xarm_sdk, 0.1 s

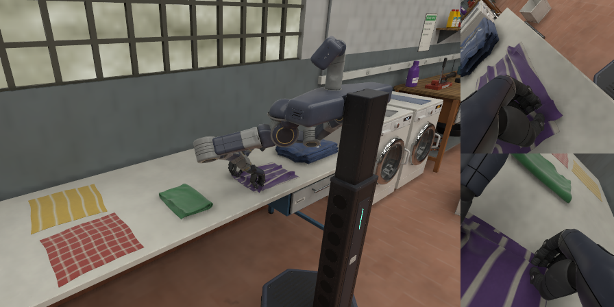R 514 65 814, 0 3 -100, 10 99 3, 2, tips 17 45 118, 20 61 123, 4 64 123, -12 66 122, -28 68 109. L 346 82 815, 0 -3 -100, 10 99 -3, 2, tips 17 -46 118, 21 -61 123, 4 -64 123, -12 -66 122, -28 -68 110. Base. Camera -675 1062 1611, 72 -57 -40, -62 -79 0
right.set_servo_cartesian([514.4, 65.1, 814.4, 178.5, 0.1, 174.0])
right.set_gripper_position(17)
right.move_thumb(17.1, 45.4, 118.4)
right.move_index(20.3, 60.5, 122.9)
right.move_middle(4.0, 64.0, 123.1)
right.move_ring(-12.1, 65.6, 121.7)
right.move_little(-27.7, 67.6, 109.1)
left.set_servo_cartesian([345.9, 82.2, 814.5, -178.4, 0.0, 174.0])
left.set_gripper_position(16)
left.move_thumb(16.9, -45.8, 117.7)
left.move_index(20.9, -61.5, 123.1)
left.move_middle(3.8, -63.7, 123.3)
left.move_ring(-12.5, -65.6, 121.8)
left.move_little(-28.0, -67.5, 109.5)
base.move(0.0, 0.0, 0.0)

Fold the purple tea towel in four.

right.set_servo_cartesian([514.1, 63.1, 812.8, 178.6, 0.1, 174.0])
right.set_gripper_position(31)
right.move_thumb(16.1, 40.4, 121.4)
right.move_index(20.3, 58.5, 123.9)
right.move_middle(4.0, 62.0, 124.1)
right.move_ring(-12.1, 60.6, 121.7)
right.move_little(-27.6, 63.5, 109.1)
left.set_servo_cartesian([345.6, 80.3, 813.0, -178.4, -0.1, 174.0])
left.set_gripper_position(33)
left.move_thumb(15.9, -40.8, 120.7)
left.move_index(20.9, -58.8, 123.0)
left.move_middle(3.8, -62.0, 123.5)
left.move_ring(-12.5, -60.6, 121.8)
left.move_little(-27.0, -62.5, 109.5)
